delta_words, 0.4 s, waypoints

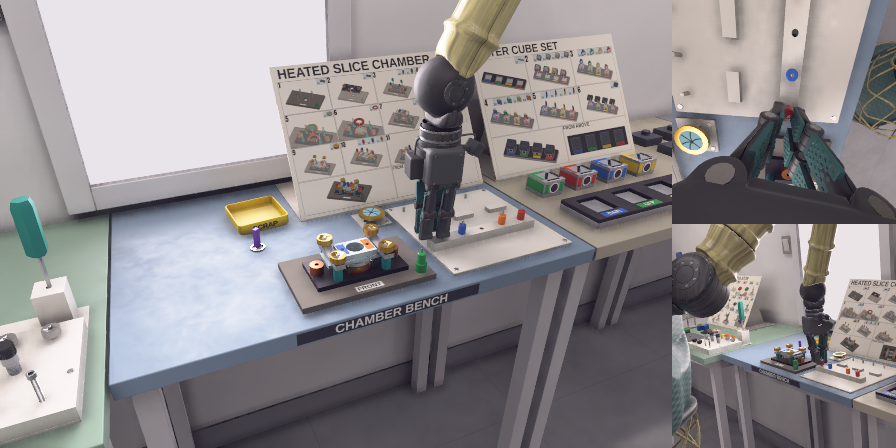R 152 397 711, 0 100 1, 17 1 -99, 12. Base. Camera 440, -1 48 88, 100 2 0

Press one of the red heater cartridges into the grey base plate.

R left 13 up 47 near 7 ccw 2 close 11 B500500500
